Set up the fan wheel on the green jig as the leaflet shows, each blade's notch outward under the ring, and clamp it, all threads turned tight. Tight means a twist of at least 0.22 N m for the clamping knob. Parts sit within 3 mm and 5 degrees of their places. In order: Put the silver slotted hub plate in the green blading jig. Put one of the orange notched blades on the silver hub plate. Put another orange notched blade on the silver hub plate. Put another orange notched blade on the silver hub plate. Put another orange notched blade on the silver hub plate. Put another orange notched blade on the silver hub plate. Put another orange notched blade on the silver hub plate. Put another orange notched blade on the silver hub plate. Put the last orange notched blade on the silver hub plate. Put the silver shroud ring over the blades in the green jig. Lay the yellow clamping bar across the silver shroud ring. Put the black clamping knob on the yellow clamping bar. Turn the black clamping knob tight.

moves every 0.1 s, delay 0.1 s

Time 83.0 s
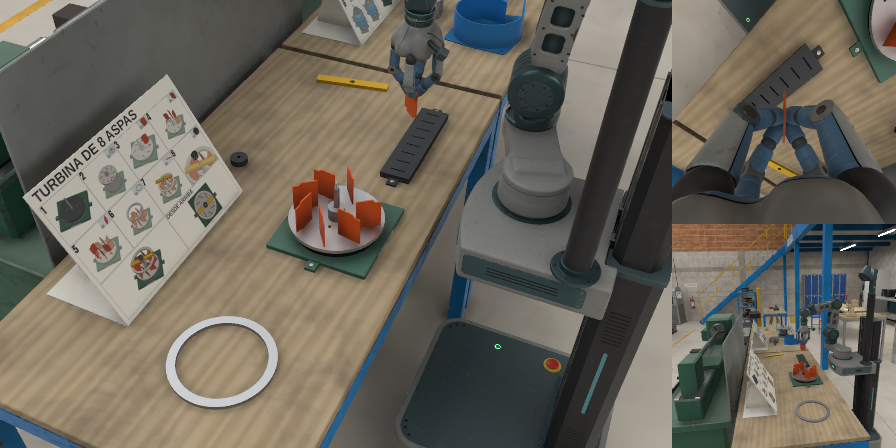C543 R535717593500600501409499542003t500490658i512500657m500512657r489500657e604636575

R471500439498540500500
R470500439499539500500
R470500439499536501500
R471501439499533501500
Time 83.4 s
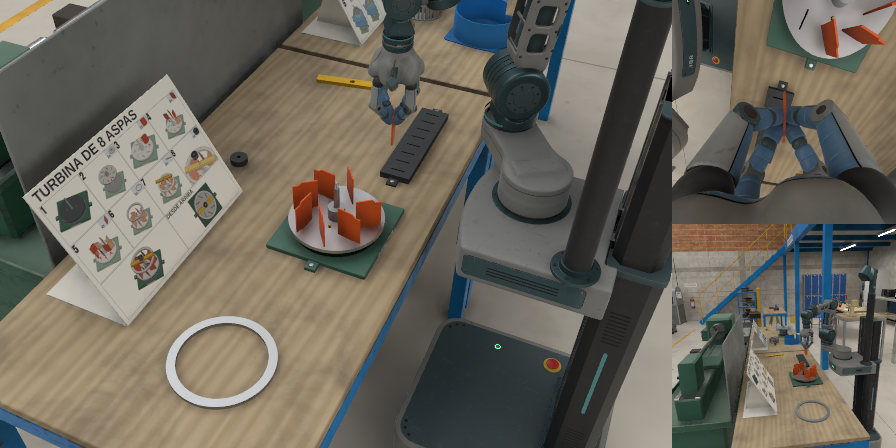C543 R523717568501600501447499585003t500490658i512500657m500512657r489500657e594636577

R472505440499527500500
R473513444499521500500
R481531461499512501500e466502482
R491546481e473500487
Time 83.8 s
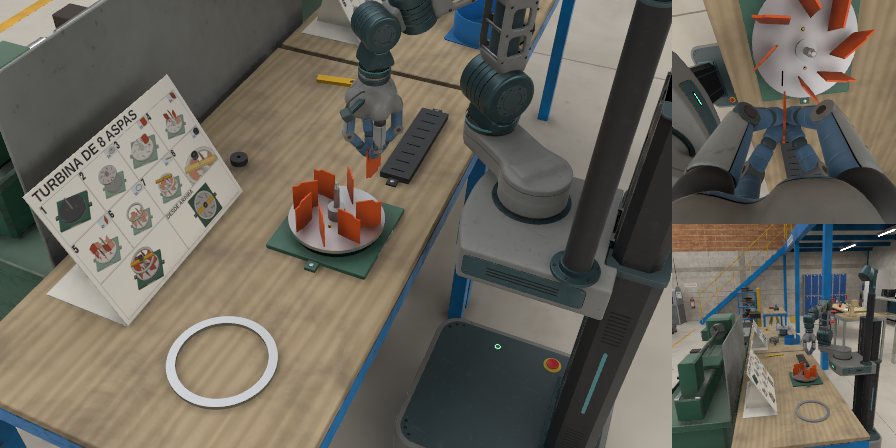C543 R511721545500600501480499598003t500490658i512500657m500512657r489500657e576636574

R497543493
R502530500
R501515499
Re501506499
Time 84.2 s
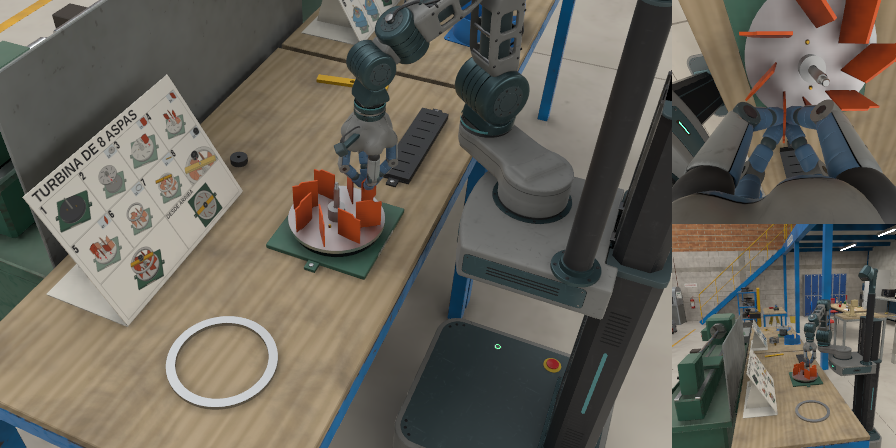C543 R510736542500600500481500598003t500490658i512500657m500512657r489500657e567636569

hold
hold
R499501499500499500500
R499501499500497500500
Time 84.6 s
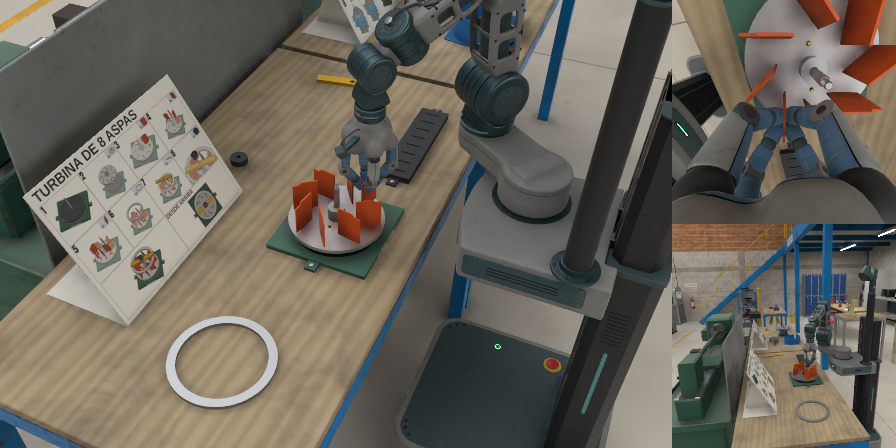C543 R510737542500600500481500598003t500490658i512500657m500512657r489500657e567636569

hold
R500501500
R500502500i478499487m501478486r520499487
R500503500i478499487m501478486r520499487
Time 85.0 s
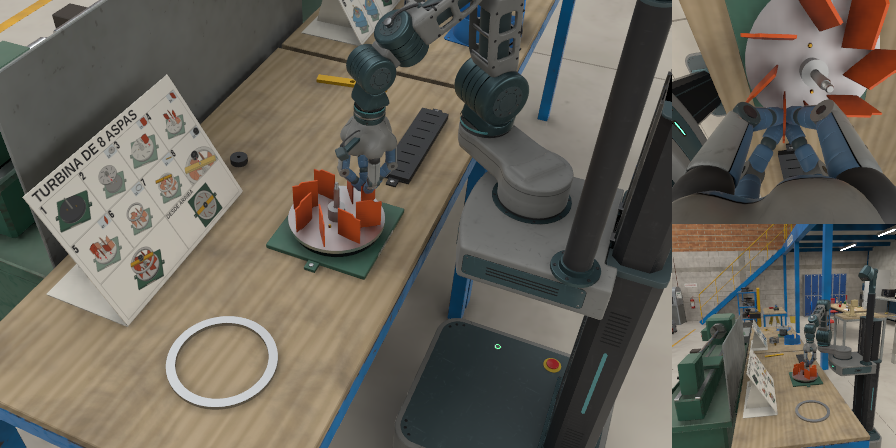C543 R510737541500600500479500598003t500490658i512500657m500512657r489500657e566636569

R500504500i478499487m501478486r520499487
R500504500i478499487m501478486r520499487
R500504500t500515492i478499487m501478487r520499487
R500504500i478499487m501478487r520499487
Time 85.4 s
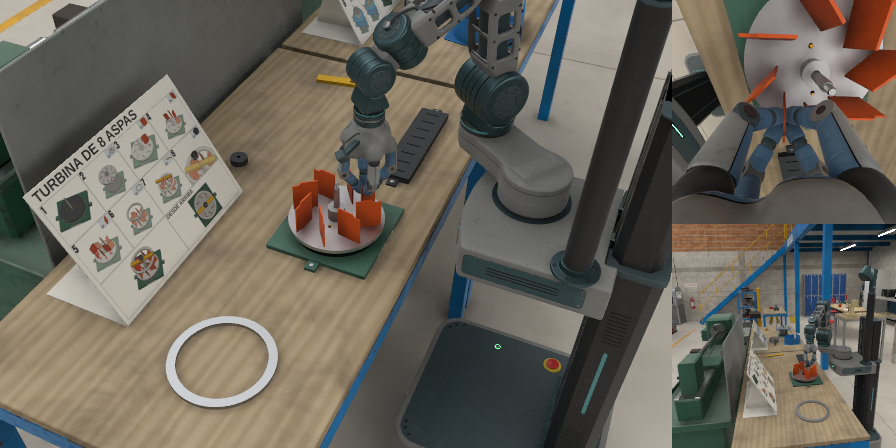C543 R510739541500600500479500598003t500490658i512500657m500512657r489500656e565636569

Ri478499487m501478487r520499487
Ri479499487m501478486r520499487
Ri479499487m502478486r520499487
Ri478499487m502478486r520499487
Rt500512494i483499491m501483491r516499491
Rt500504498i494500497m500494497r505500497
Rt500499500i501500500m500501500r499500500
Rt500497500i503500500m500503500r497500500
Rt500495500i505500500m500505500r495500500
Rt500487499i512500499m500511499r488500500
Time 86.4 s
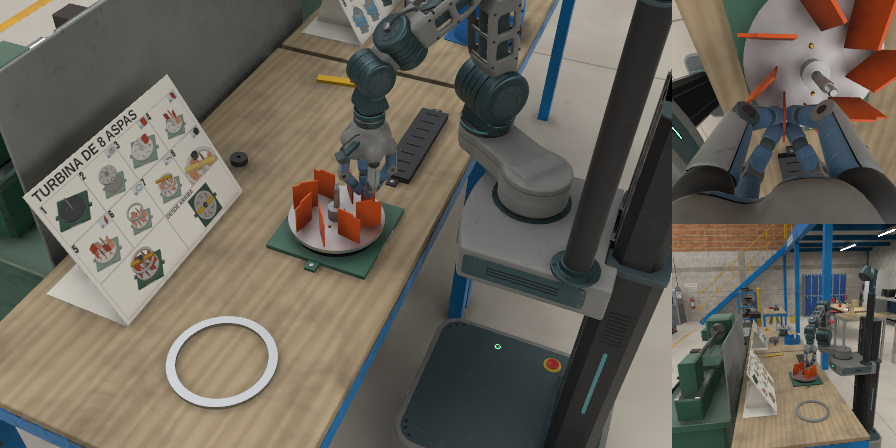C543 R510739541500600500479500598007t500488658i514500658m500514658r487500657e565636568

Rt500487499i513500499m500512499r487500500
Rt500493500i506500500m500506500r494500501
R501498500t500499500i500500501
R500487500t500502500
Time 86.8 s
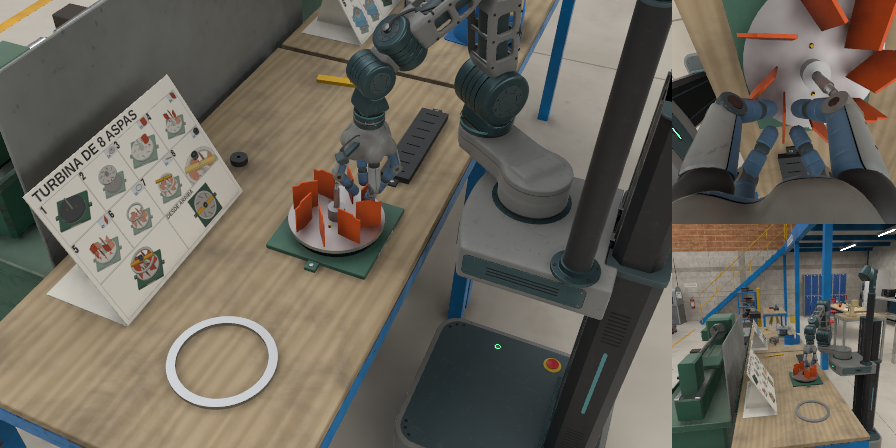C543 R510740541500600500479500598030t500475657i526500657m500524657r475500657e565636568

R499474498m500499500
R491467488i499500500
R482467476
R471480461500502499500
